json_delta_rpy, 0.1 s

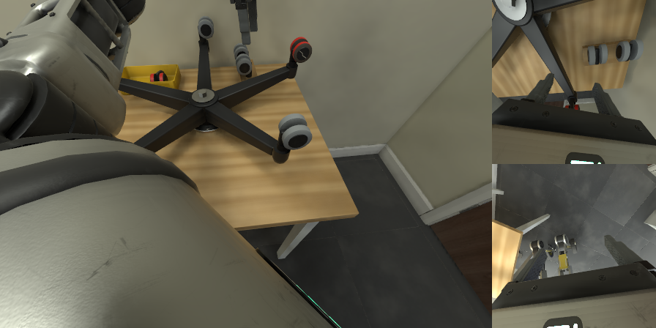R 367 -286 249, 0 0 -100, 0 -100 0, 110. L 516 429 185, 6 -11 -99, 87 49 0, 74. Base. Head 43 54. Camera 93 50 387, 43 40 -81, 68 -73 0

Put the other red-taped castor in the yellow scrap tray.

{"left": {"position": {"x": 15.8, "y": -20.4, "z": 6.0}, "rotation": {"roll": -1.1, "pitch": -0.9, "yaw": 5.6}}}
